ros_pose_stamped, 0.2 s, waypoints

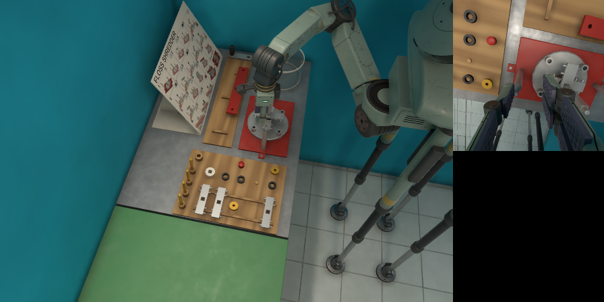R 589 32 985, 0 -1 -100, 20 -98 0, 38. Base. Camera 534 832 2009, 11 -52 -84, -98 -21 0
pose: {position: {x: 0.5887, y: 0.0321, z: 0.9850}, orientation: {x: 0.995, y: 0.101, z: -0.003, w: 0.002}}
gripper: {position: 0.0382}
base: {forward: 0.0000, left: 0.0000, turn_left: 0.000}

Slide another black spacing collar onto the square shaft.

pose: {position: {x: 0.6069, y: 0.1208, z: 0.9302}, orientation: {x: 0.982, y: 0.187, z: 0.002, w: -0.001}}
gripper: {position: 0.0412}
base: {forward: 0.0000, left: 0.0006, turn_left: 0.000}
